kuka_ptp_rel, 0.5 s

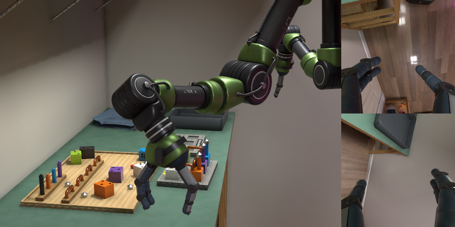R joints 51 -17 130 0 -106 -1, 315 -510 1072, 48 -57 -67, 43 -51 75, 126, tips 0 -75 146, 12 74 147, -12 74 147. L joints 65 31 68 -39 -113 -77, 243 742 1029, 0 0 -100, -100 0 0, 70, tips 0 44 145, 12 -42 147, -12 -42 147. Torso joints 796. Base. Camera -169 1653 1481, 39 -89 -25, -91 -40 0

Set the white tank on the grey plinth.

R: PTP_REL {A1 0.25, A2 -0.35, A3 0.44, A4 0.09, A5 0.03, A6 -0.21}
L: PTP_REL {A1 0.27, A2 0.01, A3 -0.03, A4 0.10, A5 0.17, A6 -0.19}
SET_base({forward 117.3, left -27.8, turn_left -0.11})
